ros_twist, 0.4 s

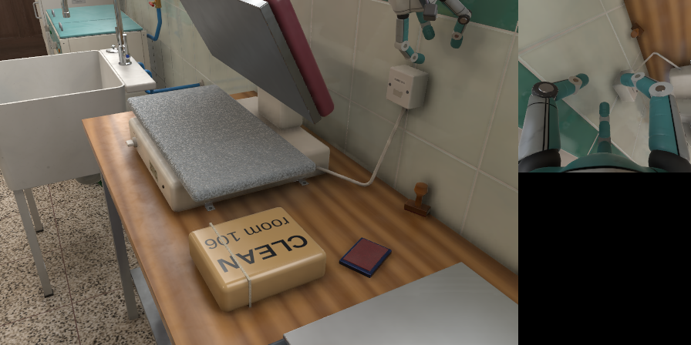R 1036 152 369, 54 0 -84, -41 87 -27, 54, tips 0 -35 147, 30 17 147, -30 17 147. Camera 399 -442 573, 39 78 -50, 90 -45 0

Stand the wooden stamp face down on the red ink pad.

twist: {linear: {x: -0.001, y: 0.000, z: -0.091}, angular: {x: 0.00, y: 0.00, z: 0.00}}
gripper: {position: 0.054}
thumb: {thumb_x: 0.000, thumb_y: 0.000, thumb_z: 0.000}
index: {index_x: 0.000, index_y: 0.000, index_z: 0.000}
middle: {middle_x: 0.000, middle_y: 0.000, middle_z: 0.000}
